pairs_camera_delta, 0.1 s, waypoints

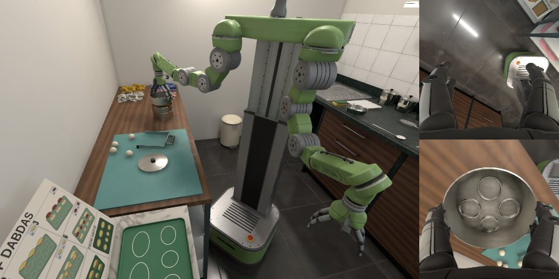R -351 -313 1467, -3 85 53, 84 31 -45, 126, tips 18 -81 143, 18 84 141, -18 84 141, -18 -82 142. L 419 320 681, -3 84 54, -79 -35 50, 126, tips 18 74 147, 18 -74 147, -18 -74 147, -18 74 147. Base. Camera 708, 3 -84 -54

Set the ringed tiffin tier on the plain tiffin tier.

R: position x=+0 y=+0 z=+4 rotation rx=+0.8 ry=+0.5 rz=+0.4 thumb thumb_x=+0 thumb_y=+6 thumb_z=+2 index index_x=+0 index_y=-11 index_z=+5 middle middle_x=+0 middle_y=-10 middle_z=+5 ring ring_x=+0 ring_y=+10 ring_z=+5 | L: position x=+0 y=+0 z=+0 rotation rx=+0.1 ry=+0.0 rz=+0.0 | base forward=+0 left=+0 turn_left=+0.0
